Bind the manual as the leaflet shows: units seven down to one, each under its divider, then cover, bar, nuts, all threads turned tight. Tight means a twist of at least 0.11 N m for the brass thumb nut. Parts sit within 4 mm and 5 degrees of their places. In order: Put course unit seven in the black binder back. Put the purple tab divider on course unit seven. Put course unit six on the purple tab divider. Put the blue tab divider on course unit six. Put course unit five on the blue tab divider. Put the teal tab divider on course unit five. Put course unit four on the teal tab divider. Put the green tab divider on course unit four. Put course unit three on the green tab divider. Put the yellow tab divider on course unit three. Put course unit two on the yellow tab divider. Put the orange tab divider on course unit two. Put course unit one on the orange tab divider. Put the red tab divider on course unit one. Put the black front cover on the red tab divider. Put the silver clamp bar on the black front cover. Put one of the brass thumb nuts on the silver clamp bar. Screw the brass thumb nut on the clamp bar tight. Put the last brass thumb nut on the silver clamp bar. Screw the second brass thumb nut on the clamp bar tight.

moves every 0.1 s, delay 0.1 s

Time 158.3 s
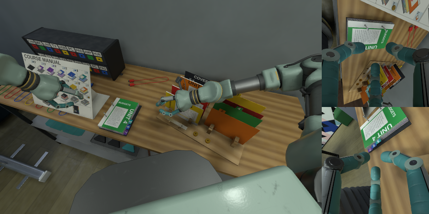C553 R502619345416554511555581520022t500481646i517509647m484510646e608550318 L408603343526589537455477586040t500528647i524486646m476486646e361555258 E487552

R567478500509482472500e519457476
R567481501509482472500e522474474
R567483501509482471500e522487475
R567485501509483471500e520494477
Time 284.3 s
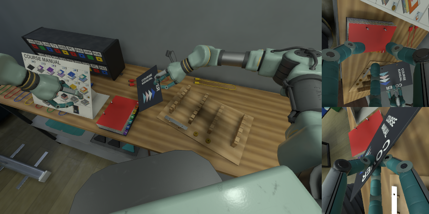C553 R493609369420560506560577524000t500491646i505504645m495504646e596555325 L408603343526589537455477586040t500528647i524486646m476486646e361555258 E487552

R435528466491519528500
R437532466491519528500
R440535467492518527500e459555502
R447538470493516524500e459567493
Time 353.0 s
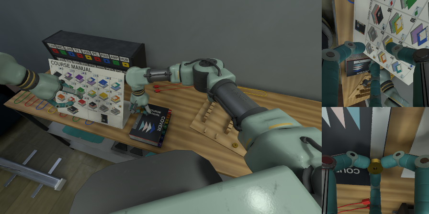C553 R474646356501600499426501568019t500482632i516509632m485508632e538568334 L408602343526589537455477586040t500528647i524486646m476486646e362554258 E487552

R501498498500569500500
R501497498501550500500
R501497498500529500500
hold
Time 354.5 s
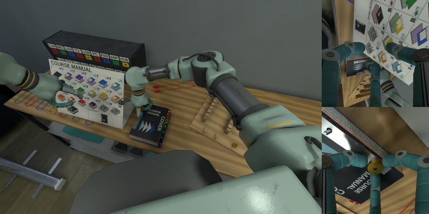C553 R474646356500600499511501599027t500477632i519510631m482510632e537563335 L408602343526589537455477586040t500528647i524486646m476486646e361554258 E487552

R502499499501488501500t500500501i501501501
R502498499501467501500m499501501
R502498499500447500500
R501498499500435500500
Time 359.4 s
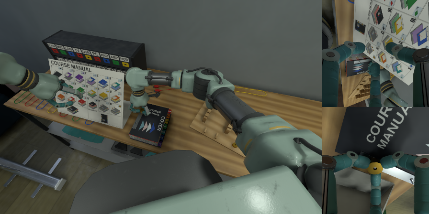C553 R474646356500600500458500409018t500482631i515508631m486509632e540576333 L408602343526589537455477586040t500528647i524486646m476486646e361554258 E487552

R502497500500572500500t500506496i492495494m507494494
R502497500500572500500i491495494m508493494
R502498500500571500500t500507496m508493493
R502497500500571500500
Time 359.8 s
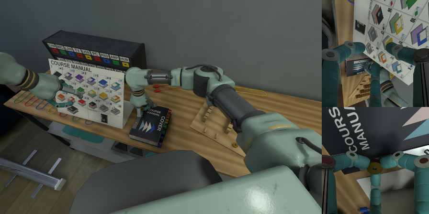C553 R474646356500600500406500465018t500482631i515508631m486509631e539573333 L408602343526589537455477586040t500528647i524486646m476486646e362554258 E487552

R502497499500571500500
R502497499500572500500
R502497499500572500500e494486502
R502497499500572500500
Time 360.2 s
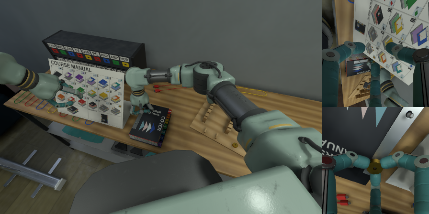C553 R474646356501600500409500541018t500482631i515508631m486508631e539570334 L408602343526589537455477586040t500528647i524486646m476486646e362554258 E487552

R501497499500571500500
R501497498500571500500
R501497498500568500500
R501497498500550500500
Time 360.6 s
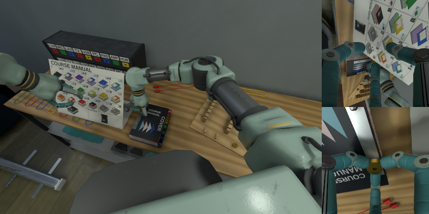C553 R474647356501600499465501594018t500482631i515508631m486508631e538566335 L408602343526589537455477586040t500528647i524486646m476486646e362555258 E487552

R501497498500529500500
hold
hold
hold
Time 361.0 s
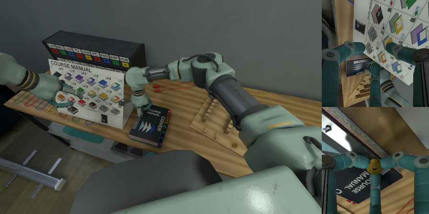C553 R474647356500600499508501600018t500482631i515508631m486508631e537564335 L408602343526589537455477586040t500528647i524486646m476486646e361555258 E487552

Ri492494494m507493494
Rt500503498i496497497m504496497
R501497498501500501500t500499500i499500500m501500500
R501497498502488501500t500498500i501501500m499501500
R501497498501467501500t500497500i502501500m498501500
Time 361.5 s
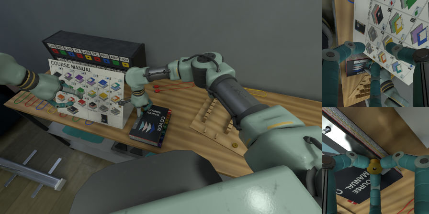C553 R474647356500600500508500600020t500481632i515509632m485509632e537563335 L408602343526589537455477586040t500528647i524486646m476486646e361554258 E487552

R501498498501447500500t500497500i503501499m497501499
R501499498500435500500m498501499
R501499499500431500500
R502499499500429500500
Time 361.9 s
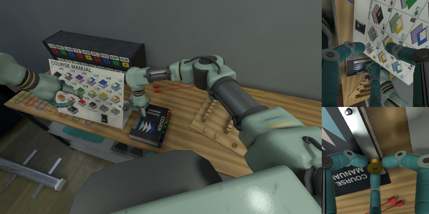C553 R474646356500600500456500590026t500478632i518510631m482510632e538566335 L408602343526589537455477586040t500528647i524486646m476486646e361555258 E487552

R502499500500429500500
R502499499500428500500i501501501m499501500
R501499499500429500500t500499501i502501501m499501501
R501499499500428500500
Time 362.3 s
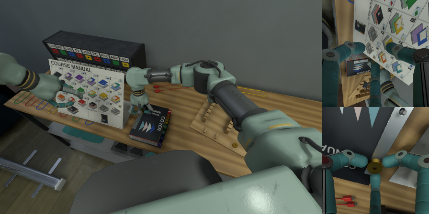C553 R474646356500600500405500532028t500478632i519511631m481511631e539570334 L408602343526589537455477586040t500528647i524486646m476486646e362555258 E487552

R501499499500429500500i501501501m499500501
R501499499500428500500
R501499499500429500500m499500500
R501498499500428501500
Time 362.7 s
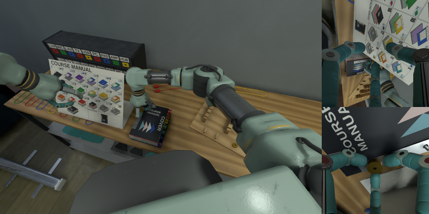C553 R474646356500600499410500456030t500477633i520512632m480511632e539573333 L408602343526589537455477586040t500528647i524486646m476486646e361555258 E487552

R501498499500429501500
R502498499500428500500
R502498499500428500500
R501499499500428500500
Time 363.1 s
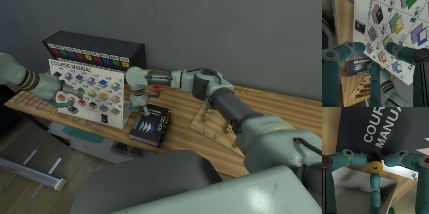C553 R474646356500600499467499406030t500477633i520512632m480512632e539577332 L408602343526589537455477586040t500528647i524486646m476486646e361555258 E487552

R501499499500429500500
R501499499500429501500e497506498
R501499499500429501500
R501499499500428501500
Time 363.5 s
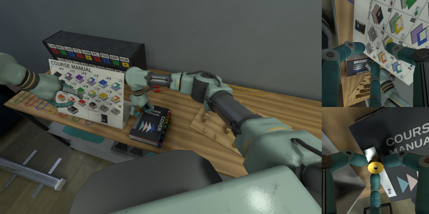C553 R474646356501600499543499410031t500477633i520512632m480512632e539579331 L408602343526589537455477586040t500528647i524486646m476486646e362554258 E487552

R501498499500428500500
R501498499501428500500
R501498499501440500500
R501499498500461500500
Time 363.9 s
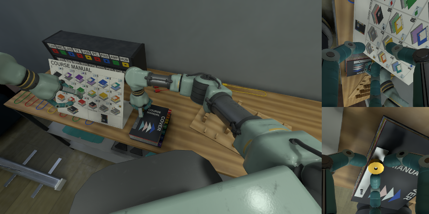C553 R474646356501600500594499467031t500477633i520512632m480512632e539581331 L408602343526589537455477586040t500528647i524486646m476486646e361554258 E487552

hold
hold
hold
hold
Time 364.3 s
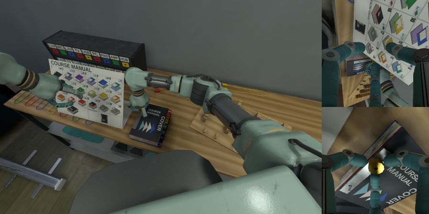C553 R474646356501600500600499491031t500477633i520512632m480512632e539582330 L408602343526589537455477586040t500528647i524486646m476486646e361554258 E487552

R501498500500500501500t500504500i497498500m503498500
Rt500505500i496497500m504498500
R502498500t500505500m504498500
R502499499t500499500i499499500m501500500
R502499499500500501500t500503497i494496496m506497496
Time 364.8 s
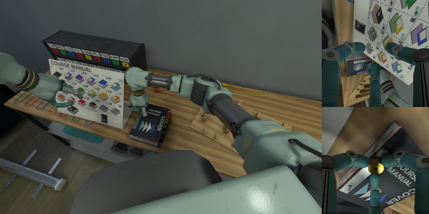C553 R474646356500600500600500491023t500481633i517510633m483510633e539582330 L408602343526589537455477586040t500528647i524486646m476486646e361554258 E487552

R502499499500504501500t500509493i486492489m514492489
R501499499500522501500t500515490i479488483m520488483
R501498499500543500500m519489485
R501497500501560500500t500511494i484491488m515491489
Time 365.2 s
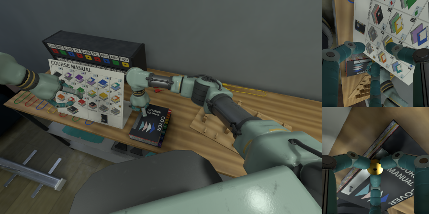C553 R474647356500600500598500480017t500483630i514508630m486509630e540583330 L408602343526589537455477586040t500528647i524486646m476486646e361554258 E487552

R500497500501568500500i485491489
R500497500500571500500
R501497500500572500500t500509494i486492490m513491490
R501498500500572500500t500508495i487492491m511491492
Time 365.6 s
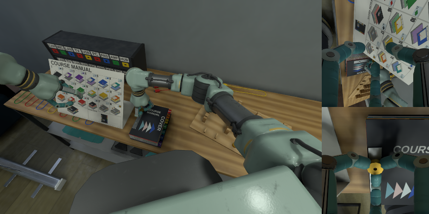C553 R474647357500600500560500420017t500483631i514508631m486509630e540581331 L408602343526589537455477586040t500528647i524486646m476486646e361554258 E487552

R501498500500572500500t500507496i489493492m510492493
R501498500500572500500m509493493
R501498500500573500500t500506496i490494492
R501498500500573500500i490494493m508493494
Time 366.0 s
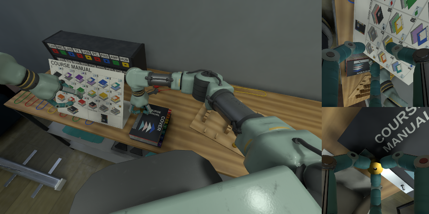C553 R474647356500600500486500401018t500483631i515508631m486509631e540578332 L408602343526589537455477586040t500528647i524486646m476486646e361554258 E487552

R501498500500572500500
R501498500500572500500
R501498500500572500500
R502498500500572500500
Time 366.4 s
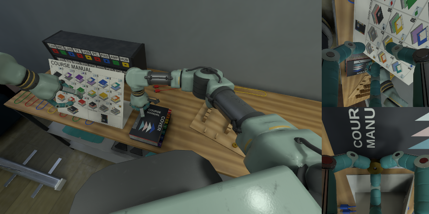C553 R474647356500600500420500440018t500482631i515508631m486509631e539575333 L408602343526589537455477586040t500528647i524486646m476486646e361554258 E487552

R502498500500572500500
R502498500500572500500
R502498500500572500500
R502498499500572500500e496488502
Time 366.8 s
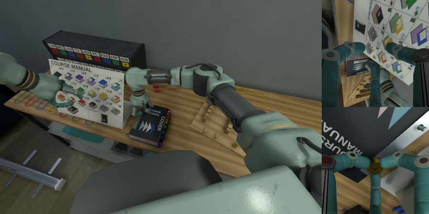C553 R474647356500600500401500515018t500482631i515508631m486509631e539572334 L408602343526589537455477586040t500528647i524486646m476486646e362554258 E487552

R501498499500572500500
R501497499500572500500
R501498499500573500500
R501497499500573500500t500507495i489494492m509493493
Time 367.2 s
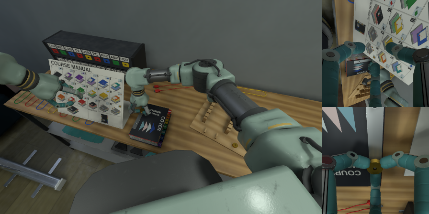C553 R474647356501600500441501581018t500482631i515508631m485509631e538568334 L408602343526589537455477586040t500528647i524486646m476486646e362554258 E487552

R501498499500569500500
R501497499500550500500
hold
R501497499500511501500t500505497i493497496m506495496
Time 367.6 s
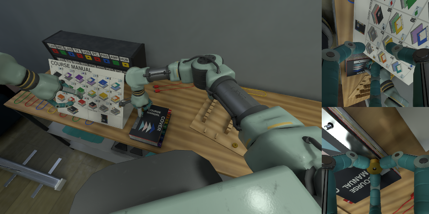C553 R474647357500600499501501600018t500482631i515508631m485508631e537565335 L408602343526589537455477586040t500528647i524486646m476486646e361554258 E487552

hold
hold
Rt500506497i493496495
R501498498t500503499i496498498m504497498
R501498498501500500500t500500499i499500500m501500500
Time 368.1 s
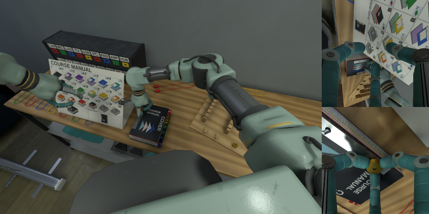C553 R474647357500600499511501599019t500482631i515508631m485508631e538565335 L408602343526589537455477586040t500528647i524486646m476486646e361554258 E487552

R501498498501489500500t500498500i501501500m499501500
R502499498501468500500t500497499i502501499m498501499
R502499498500447500500t500497500i503501499m498501499
R502499498500435500500
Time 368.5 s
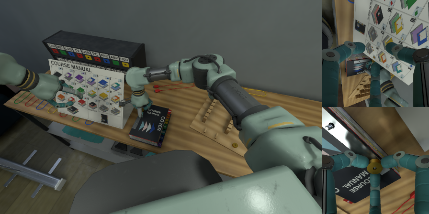C553 R474646356500600500493500600023t500479631i516510631m483509631e538565335 L408602343526589537455477586040t500528647i524486646m476486646e361554258 E487552

R502499499500430500500
R502499499500429500500i502501501m499501501
R501499499500428500500
R501498500501428500500m499501501
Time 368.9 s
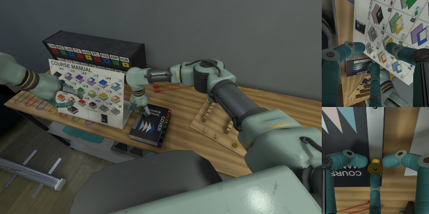C553 R474647356500600500434500575027t500478631i518510631m482510631e539569334 L408602343526589537455477586040t500528647i524486646m476486646e361555258 E487552

R501499499501428500500t500499501e498509498
R502499499500428500500i501501500m499501500
R501499499500428500500
R501498499500428500500i501501501
